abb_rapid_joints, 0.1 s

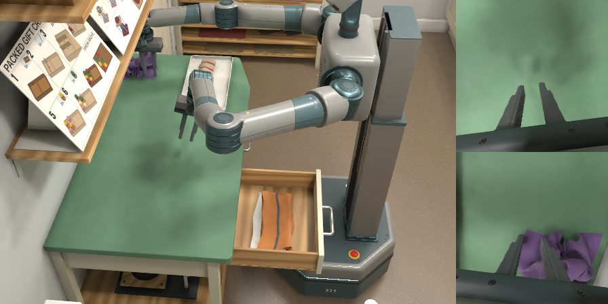R joints 85 16 -82 28 82 -89 102, 831 -284 819, 0 1 -100, 100 0 0, 35. L joints 99 38 -103 115 78 -78 -10, 606 160 860, 26 0 -97, 97 0 26, 30. Torso joints 605. Base. Camera 298 1636 2195, 8 -72 -69, -100 -9 -2
T_ROB_R: MoveAbsJ [85.3,15.8,-81.8,28.2,82.1,-89.0,102.1], vmax, fine, tool0;
T_ROB_R: g_MoveTo 34.9;
T_ROB_L: MoveAbsJ [98.5,37.5,-102.5,115.3,77.9,-77.6,-10.5], vmax, fine, tool0;
T_ROB_L: g_MoveTo 29.7;
Set_torso [605.3];
Set_base [0.0,0.0,0.0];

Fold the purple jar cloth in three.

T_ROB_R: MoveAbsJ [85.3,15.6,-81.9,27.8,81.9,-88.7,101.9], vmax, fine, tool0;
Set_base [0.0,-0.2,0.0];
